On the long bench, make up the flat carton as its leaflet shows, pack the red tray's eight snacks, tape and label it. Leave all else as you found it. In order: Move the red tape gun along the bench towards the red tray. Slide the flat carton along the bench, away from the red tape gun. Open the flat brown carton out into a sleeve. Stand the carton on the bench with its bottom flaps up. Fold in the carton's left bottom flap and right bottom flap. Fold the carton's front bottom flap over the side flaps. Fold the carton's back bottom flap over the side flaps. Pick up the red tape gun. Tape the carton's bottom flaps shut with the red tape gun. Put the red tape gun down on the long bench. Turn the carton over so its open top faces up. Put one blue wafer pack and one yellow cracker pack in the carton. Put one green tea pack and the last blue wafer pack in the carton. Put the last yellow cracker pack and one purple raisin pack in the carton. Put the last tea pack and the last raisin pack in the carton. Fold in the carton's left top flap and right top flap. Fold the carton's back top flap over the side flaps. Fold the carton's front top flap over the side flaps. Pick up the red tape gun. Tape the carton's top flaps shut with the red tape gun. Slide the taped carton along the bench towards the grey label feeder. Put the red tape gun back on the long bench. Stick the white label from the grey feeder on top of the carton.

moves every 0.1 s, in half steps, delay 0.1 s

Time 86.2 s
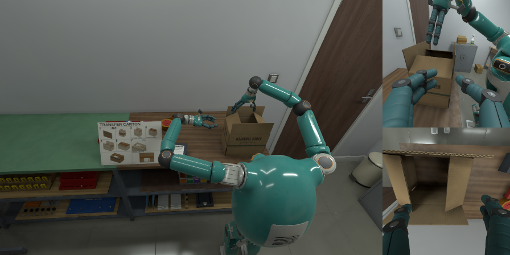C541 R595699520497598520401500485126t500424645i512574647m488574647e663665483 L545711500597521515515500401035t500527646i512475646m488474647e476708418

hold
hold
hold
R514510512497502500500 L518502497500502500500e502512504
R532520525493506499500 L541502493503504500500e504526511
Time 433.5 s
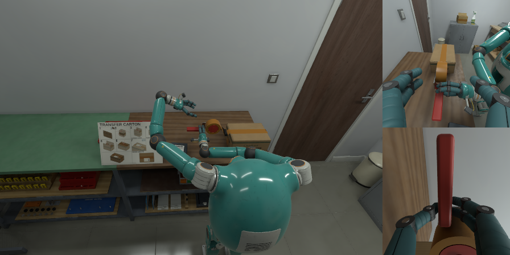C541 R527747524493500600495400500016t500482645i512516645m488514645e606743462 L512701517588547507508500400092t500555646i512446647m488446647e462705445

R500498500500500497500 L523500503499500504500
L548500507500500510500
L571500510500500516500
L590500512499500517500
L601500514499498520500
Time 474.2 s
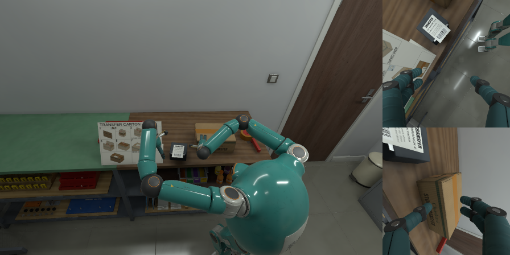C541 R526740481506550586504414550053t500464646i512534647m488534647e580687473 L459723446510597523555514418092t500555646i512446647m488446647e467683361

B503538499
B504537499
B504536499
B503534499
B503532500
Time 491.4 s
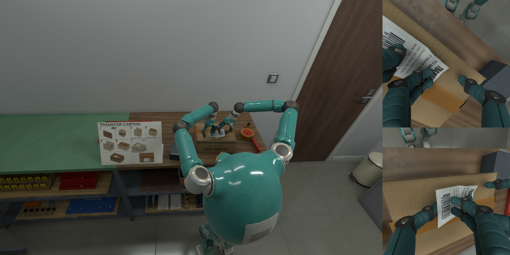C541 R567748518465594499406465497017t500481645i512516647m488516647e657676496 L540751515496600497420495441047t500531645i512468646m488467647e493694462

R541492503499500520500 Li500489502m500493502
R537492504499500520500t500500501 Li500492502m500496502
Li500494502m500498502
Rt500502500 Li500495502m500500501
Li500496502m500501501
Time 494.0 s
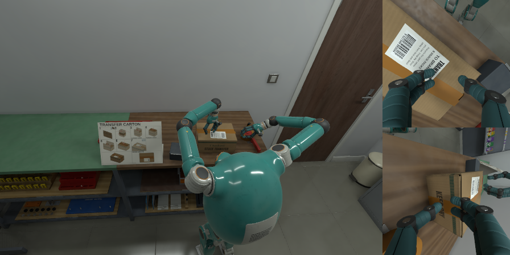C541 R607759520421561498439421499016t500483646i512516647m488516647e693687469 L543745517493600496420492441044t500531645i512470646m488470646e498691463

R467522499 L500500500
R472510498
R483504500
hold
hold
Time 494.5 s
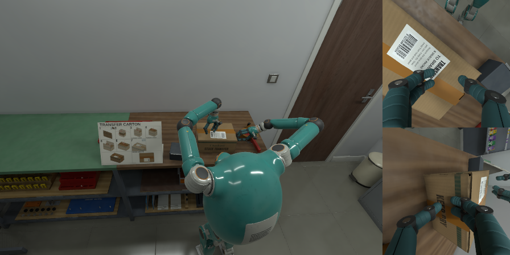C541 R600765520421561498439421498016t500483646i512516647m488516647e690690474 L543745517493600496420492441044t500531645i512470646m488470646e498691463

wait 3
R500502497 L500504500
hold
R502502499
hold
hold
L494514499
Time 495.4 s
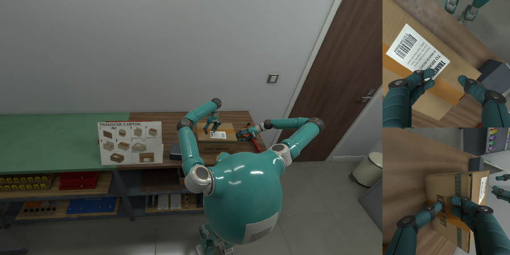C541 R600765520421562498439421498016t500483646i512516647m488516647e690690474 L543745517493600496420492441044t500531645i512470646m488470646e498691463

L492524499
L490526500
L494522499
L497518500
L500514500
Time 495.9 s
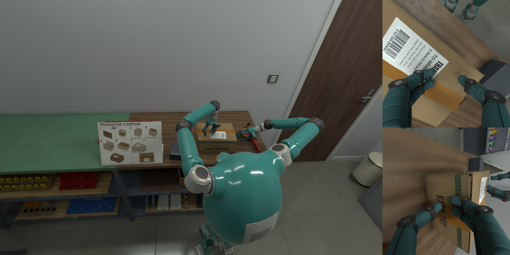C541 R600765520421562498438421498016t500483646i512516647m488516647e690690474 L541750517493600496420492441044t500531645i512470646m488470646e496694463

L502512499
L504510499
L514510500i500499501
L526510499m500498501
L535508498i500496502m500496502
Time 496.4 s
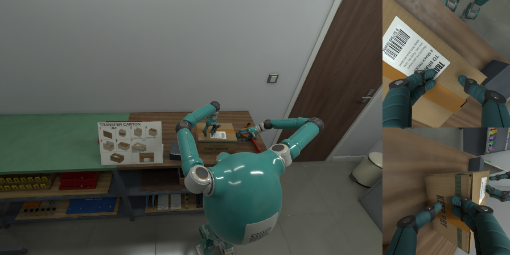C541 R600765520421562498438421498016t500483646i512516647m488516647e690690474 L543751517494600496420493440041t500531645i512473645m488473645e497694463

L540508499i500494502m500494502e535498505
L539508500499500498500i500493502
L533510499500500497500i500492502m500492502
L526512499505500494500i500492502m500492502
L525514497508502490500i500491502
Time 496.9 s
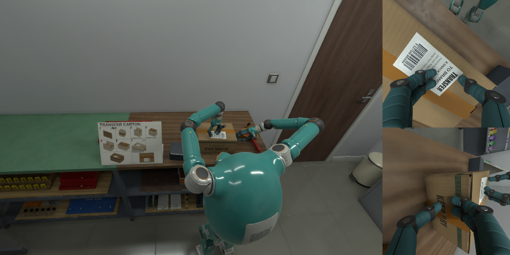C541 R600765520421562498438421498016t500483646i512516647m488516647e690690474 L551751517495600497420494440041t500531645i512474646m488473646e503694464

L535512498i500490502m500491502
L549512500
L559512500i500492502
L560512499m500493502
Ri500504501 L567512497i500499501m500499501
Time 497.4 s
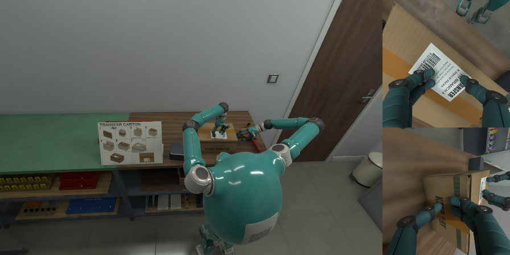C541 R601765520421562499438421498014t500483646i512513645m488514646e690690474 L560751517499600501420500440049t500537646i512471646m488472646e507695465

Ri500506502m500503501 L569512498497500500500t500485498i500503500m500503500
Ri500509503m500504501 L569512498m500503499
Ri500511504m500505501 L568508499
Ri500513505m500506502 L559498500499500498500m500497501
Ri500516506m500507502 L550488502499498498500
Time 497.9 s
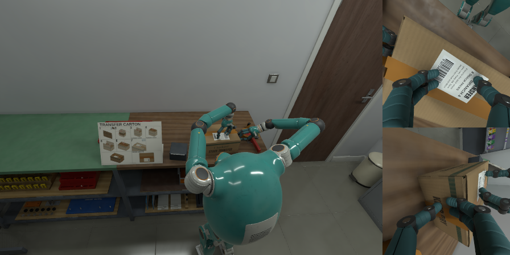C541 R603764521421561499439421499010t500483646i512507643m488513645e691690473 L571752517497600499419497441067t500563644i512479644m488478644e520695465

Ri500519506 L541486503
Ri500521506m500508502
Ri500520506 Lm500499500
Ri500511502m500499500 Lt500492499
Ri500506501m500497499 Lt500501501i500496501m500495501
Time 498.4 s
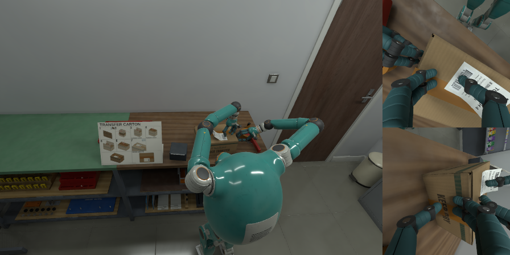C541 R600765520421561498439421498021t500483646i512522649m488520647e690690474 L577750517497600498419496441038t500530645i512474646m488475646e527695464

Ri500503500
Ri500500499
Ri500497500m500499500 L500500500i500498500
Ri500492498
Ri500492498
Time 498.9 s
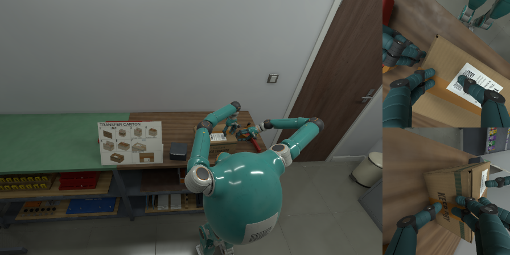C541 R600765520421561498439421498021t500483646i512525649m488517646e690690474 L577749517498600499420497440043t500531646i512471647m488471647e527694464

Ri500493498
hold
L494494499498502501500
L482480498
L463476492498508501500e458478503
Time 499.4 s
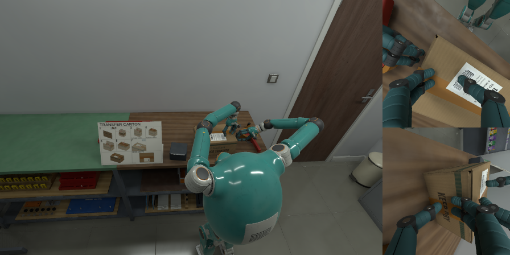C541 R600765520421562498439421498017t500483646i512516647m488516647e690690474 L577749517497600498419497441043t500531646i512470647m488470647e527694464

L442486484498518504500
L427494480498526504500
L420496476496530505500
L418496474497530507500
L421498475497530507500
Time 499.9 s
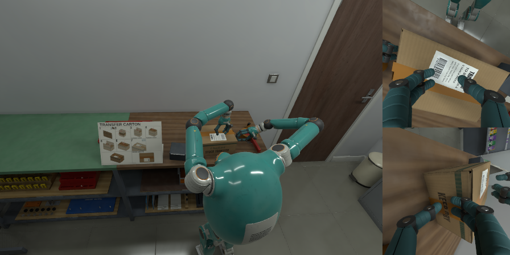C541 R600765520421562498439421498017t500483646i512516647m488516647e690690474 L561744513494600498410493457043t500531646i512470647m488470647e509690464

L426498478495528506500e436492486
L436498481496524505500e447490483
L450504484498520504500
L462516488498516504500
L477526492497510502500
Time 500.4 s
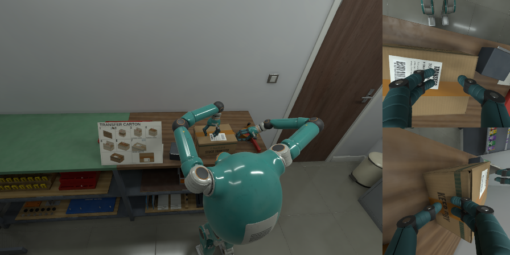C541 R600765520421561498439421498017t500483646i512516647m488516647e690690474 L542744507488599499403488480043t500531646i512470647m488470647e491689460

L493522497498504501500
L500518500
L503516500
L503514500
L500510500
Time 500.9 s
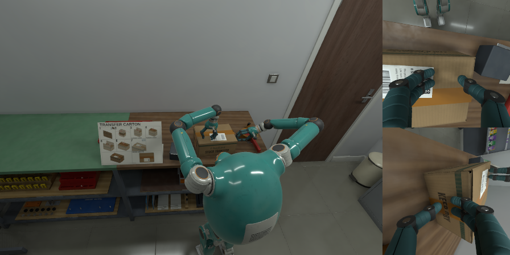C541 R600765520421562498438421498017t500483646i512516647m488516647e690690474 L539750506487599498402486485043t500531646i512470647m488470647e489692460

L498510501
hold
L497508500
Lm500498501
Li500498501
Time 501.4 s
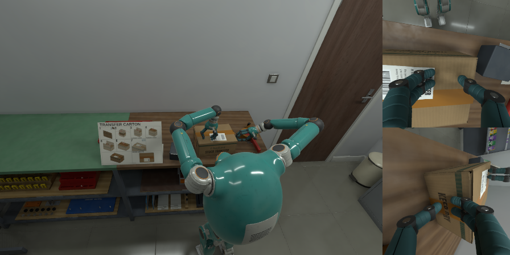C541 R600765520421562498438421498017t500483646i512516647m488516647e690690474 L539750506487599498402487485042t500531646i512471646m488471646e488693460

L500508500
L504506502m500497501
L513506505
L525506504i500496501
L537504504m500495501
L544504503i500494501m500494501
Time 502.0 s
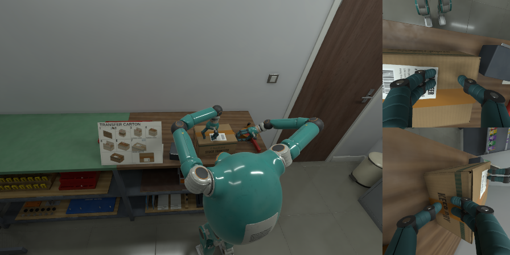C541 R600765520421562498438421498017t500483646i512516647m488516647e690690474 L542750506487599498402487485041t500531646i512473646m488473646e491693461

L548504503
L551506503i500494502m500494502
L551506503i500494502m500494502
L551506503
L547506504i500493501m500493501
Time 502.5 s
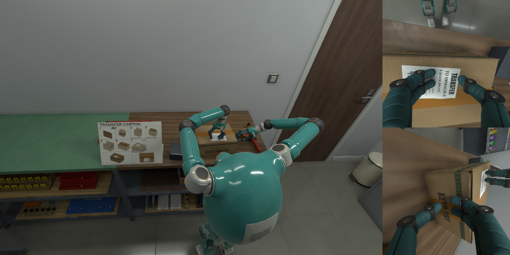C541 R600765520421562498438421498017t500483646i512516647m488516647e690690474 L554750508487599498402487485042t500531646i512472646m488472646e502693464

L541506503i500493501m500493501e541496506
L534506503
L528506502i500493501
L520504501
L512500499
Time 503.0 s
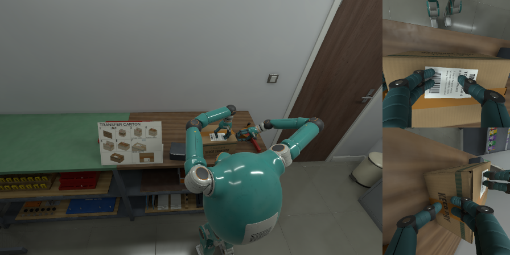C541 R600765520421562498438421498017t500483646i512516647m488516647e690690474 L564750508487599498402487485044t500531646i512470647m488470646e512693465

L507488500
L503474500m500496501
L500474500i500503500m500502500
L500488500i500505499m500504499
L500498500m500505499
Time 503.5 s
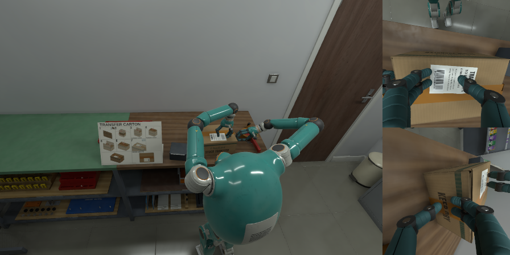C541 R600765520421561498439421498017t500483646i512516647m488516647e690690474 L565746508487599498402486485049t500531646i512465647m488465648e513690465

hold
hold
Li500501500
hold
L498502501
hold
L498500501
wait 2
R518492502t500496500i500504500m500504500 L500482500t500504500i500496500m500496500
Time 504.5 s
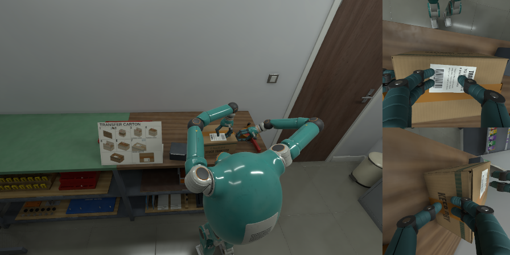C541 R600765520421562498438421498017t500483646i512516647m488516647e690690474 L565745509487599498402486485044t500531646i512470647m488470647e513690465

R537480504t500488500i500512500m500512500 L499460498t500513500i500488500m500488500
R547464501500502497500t500480500i500520500m500520500 L491442491i500488500m500488500
R548450496498506494500t500483500i500518500m500518500 L480438482
R539432482499510491500m500511500 L460444467e448460488
R527422472498512487500 L442456452e426450478
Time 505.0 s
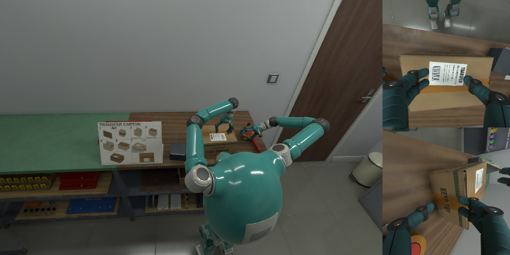C541 R610757520423563500437423500051t500465646i512533647m488533647e694685467 L563734507487599498402486485067t500542646i512459647m488459647e511684463

R521420468498514487500 L436466447t500501500e420458473
R521422471498514487500 L440470449e427472473
R518432473498512487500 L447478456e438478475
R516440477498510490500 L454478462e449466470
R512452482499508491500 L461482469e459470473
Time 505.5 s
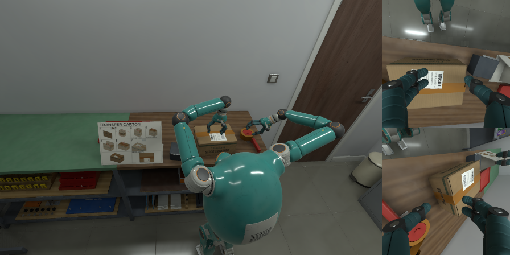C541 R616736512432572509428431509059t500461646i512538647m488537647e700677448 L547724493487599499402487485069t500544646i512458647m488457647e491674456

R509460484500508493500 L469484473
R506470488499506496500 L476490480
R507476493 L484490487
R504490495499500498500 L491496494
hold
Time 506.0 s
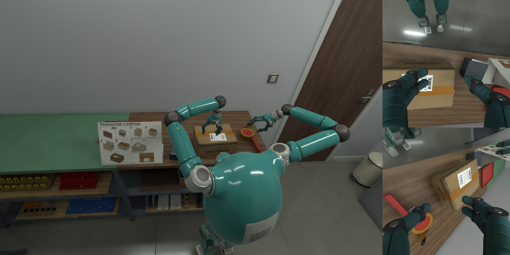C541 R619726509437576513425435515059t500461646i512538647m488537647e701675441 L539720487487599498402487485069t500544646i512458647m488457647e482670451

hold
hold
R500500500
R500498500
R498496501
R498498501
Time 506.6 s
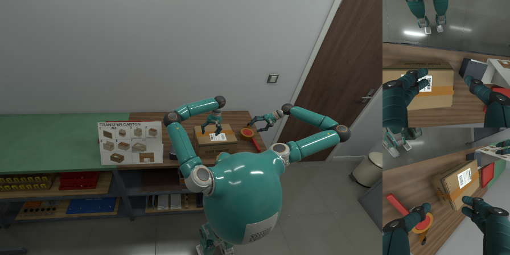C541 R619726508437577513425436515059t500461646i512538647m488538647e701675441 L539720486487599498402486485069t500544646i512458647m488457647e482670451

hold
hold
hold
hold
hold
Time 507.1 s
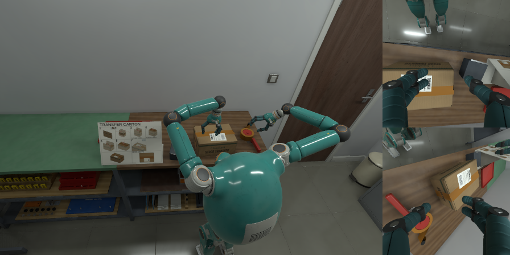C541 R619725509437577513425436515059t500461646i512538647m488538647e701675441 L539720486487599498402486485069t500544646i512458647m488457647e482670451

hold
hold
hold
hold
hold
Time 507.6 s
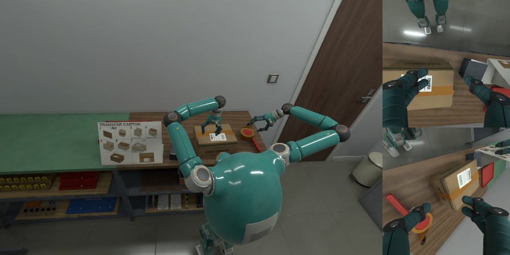C541 R619725509437577513425436515059t500461646i512538647m488537647e701675441 L539720486487599498402486485069t500544646i512458647m488457647e482670451

done
